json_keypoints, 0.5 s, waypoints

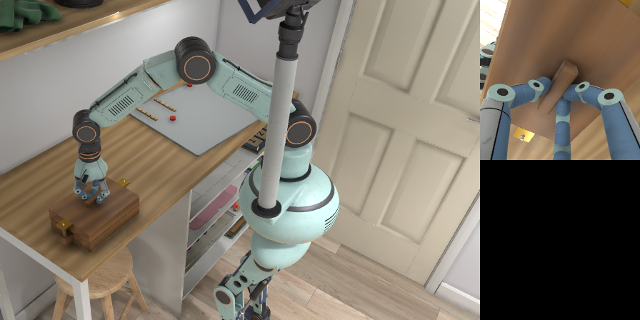R 397 442 101, -4 1 -100, 100 3 -4, 12, tips 0 -20 146, 6 8 142, -6 8 142. Base. Camera -456 1164 1115, 37 -71 -60, -83 -54 13
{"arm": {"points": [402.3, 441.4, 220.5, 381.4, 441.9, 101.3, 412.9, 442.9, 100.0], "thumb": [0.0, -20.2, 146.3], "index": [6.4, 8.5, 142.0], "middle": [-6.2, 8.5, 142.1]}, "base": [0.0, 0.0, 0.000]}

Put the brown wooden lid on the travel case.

{"arm": {"points": [401.1, 442.1, 216.9, 380.1, 442.6, 97.7, 411.8, 443.7, 96.3], "thumb": [0.0, -22.3, 146.3], "index": [7.4, 9.5, 141.9], "middle": [-7.1, 9.4, 141.9]}}
